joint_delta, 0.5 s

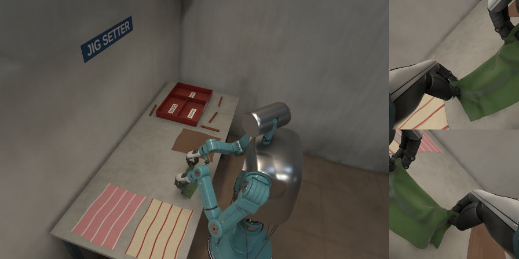R joints 27 12 -41 121 -3 -99 41, 444 -80 62, 0 -1 -100, 100 2 0, 0, tips 13 43 123, 20 54 125, 4 55 125. L joints 24 12 -38 123 -4 -99 39, 443 95 63, 0 0 -100, -100 -1 0, 0, tips 15 -43 123, 23 -56 126, 3 -53 124. Torso joints 296. Base. Camera 168 943 1292, 20 -73 -66, -95 -31 6

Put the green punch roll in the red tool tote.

R544510490503534472519500t506529485i499478489m501487494 L545514488504535469522500t505469484i496525488m501509496 B500500500
